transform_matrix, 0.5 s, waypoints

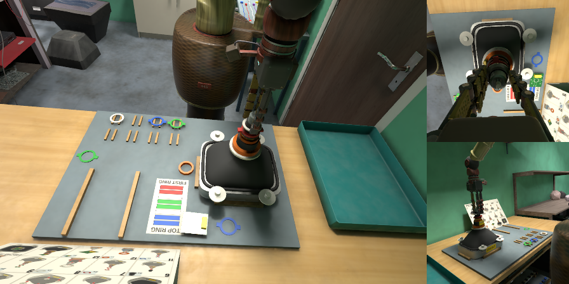R 619 178 1030, -1 0 -100, 99 13 -1, 42. Base. Camera 1040 96 1400, -66 -1 -75, -13 99 10
matrix: -0.128 0.992 -0.009 0.619 0.992 0.128 0.001 0.178 0.002 -0.009 -1.000 1.030; gripper: 0.042
base: 0.000 0.000 0.000

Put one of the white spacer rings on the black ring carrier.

matrix: -0.128 0.992 -0.011 0.619 0.992 0.128 -0.001 0.178 0.000 -0.011 -1.000 1.017; gripper: 0.057
